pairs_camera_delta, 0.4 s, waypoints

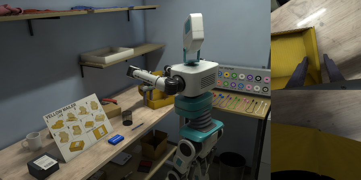R 295 59 2136, 4 94 34, 84 -22 50, 9. L 111 110 2026, 5 93 35, -84 23 -49, 46. Base. Camera 850, -5 -94 -35

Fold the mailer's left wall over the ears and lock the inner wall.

R: position x=+2 y=+0 z=+1 rotation rx=+0.2 ry=+0.2 rz=-0.3 grip=-9 | L: position x=-1 y=-1 z=+0 rotation rx=-0.1 ry=+0.0 rz=+0.1 grip=-40
